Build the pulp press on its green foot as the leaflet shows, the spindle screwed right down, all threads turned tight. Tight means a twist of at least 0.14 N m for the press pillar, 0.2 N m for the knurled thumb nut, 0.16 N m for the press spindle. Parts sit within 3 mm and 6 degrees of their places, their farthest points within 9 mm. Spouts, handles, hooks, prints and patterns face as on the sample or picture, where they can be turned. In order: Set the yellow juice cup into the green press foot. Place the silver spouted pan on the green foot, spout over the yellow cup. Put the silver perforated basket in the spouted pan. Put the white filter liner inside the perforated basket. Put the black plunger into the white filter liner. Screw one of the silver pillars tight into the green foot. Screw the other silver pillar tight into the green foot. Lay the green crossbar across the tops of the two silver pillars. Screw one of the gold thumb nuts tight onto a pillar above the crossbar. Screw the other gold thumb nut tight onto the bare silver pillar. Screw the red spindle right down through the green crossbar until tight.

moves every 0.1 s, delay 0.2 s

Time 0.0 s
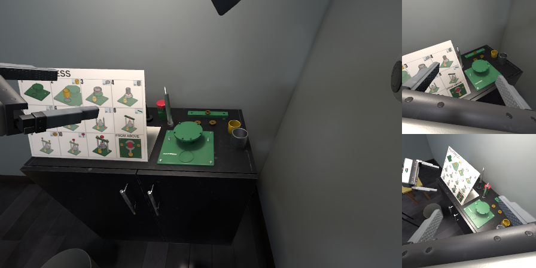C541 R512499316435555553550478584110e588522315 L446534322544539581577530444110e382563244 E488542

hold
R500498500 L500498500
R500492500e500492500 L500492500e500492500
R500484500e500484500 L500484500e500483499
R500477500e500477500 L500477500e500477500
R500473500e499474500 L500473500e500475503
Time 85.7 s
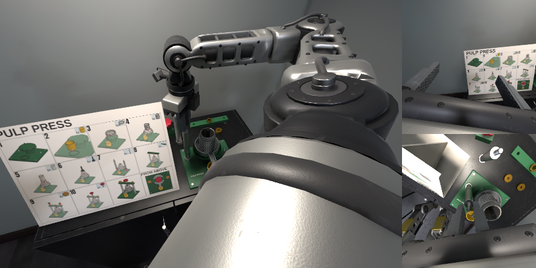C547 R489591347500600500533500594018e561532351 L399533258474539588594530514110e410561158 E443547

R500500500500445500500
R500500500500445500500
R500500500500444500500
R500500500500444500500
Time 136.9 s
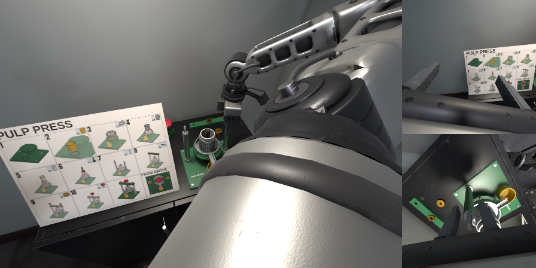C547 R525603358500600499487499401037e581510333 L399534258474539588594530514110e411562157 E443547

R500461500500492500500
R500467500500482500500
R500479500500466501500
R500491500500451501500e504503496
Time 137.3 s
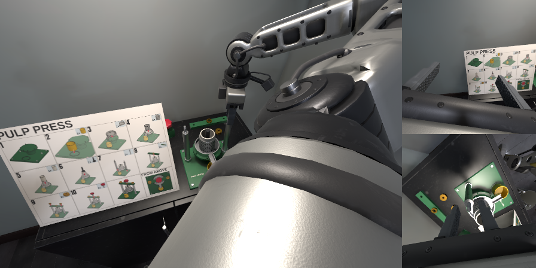C547 R525591358500600499496499400037e583507329 L399534258474539588594530514110e410562157 E443547

R500498500500445500500e503507500
R500499501501443500500
R500498500501443500500
R500498500500443500500
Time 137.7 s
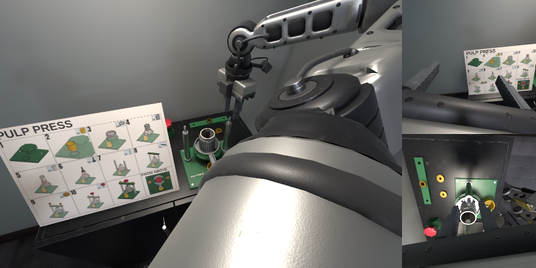C547 R525587358500600499561499421037e585507327 L399534258474539588594530514110e410562157 E443547

R500498500500443500500
R500498500500444501500e502505499
R500498500500444501500
R500498500500443501500
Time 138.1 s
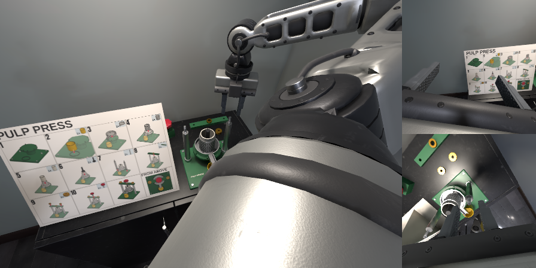C547 R525586358500600499600500493037e586508327 L399534258474539588594530514110e411562157 E443547

R500498500500443500500
R501498502501447500516e503504499
R505497510503463502500
R509496519505480504500
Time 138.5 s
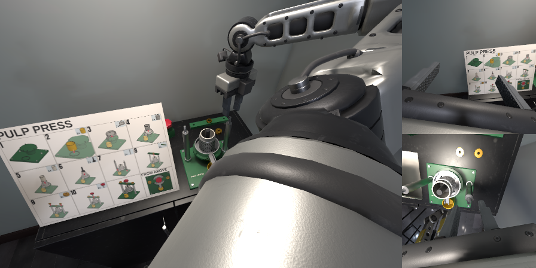C547 R525585358500600499573501568037e586509327 L399534258474539588594530514110e410562157 E443547

R510497529506487507500
R509500536506487509500
R504507539505486510500
R499513538504485510500
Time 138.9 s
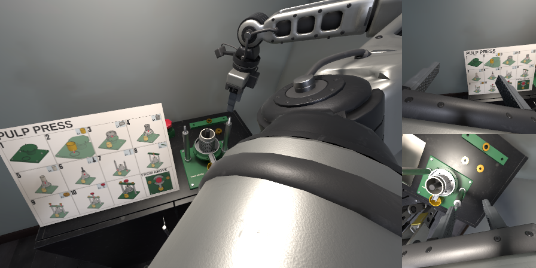C547 R529584368492600505547499588053e589510324 L399534258474539588594530514110e411562157 E443547

R494518535504485510500
R491521533504486511500
R490523531503486511500
R489524530503485511500
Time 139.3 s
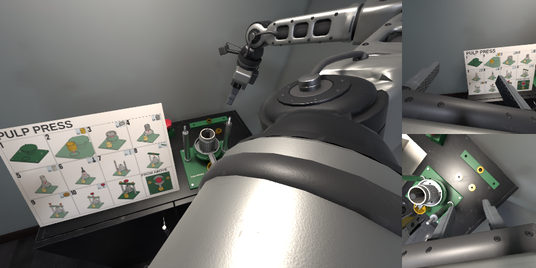C547 R528589382477597507530500595053e588515327 L399534258474539588594530514110e411562157 E443547

R489527527502485511500
R489529524501485511500
R490531520500486511500
R491533516500486511500
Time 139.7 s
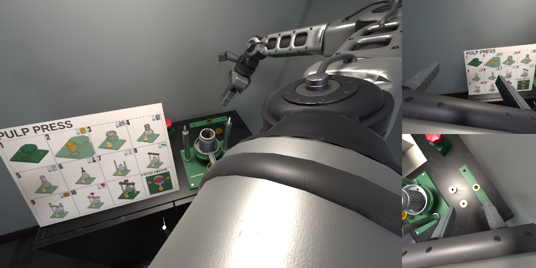C547 R524599395460592504509500600053e582523336 L399534258474539588594530514110e411562157 E443547

R493534512500486510500
R494533509500487510500
R495529506499489509500
R495525504500490507500
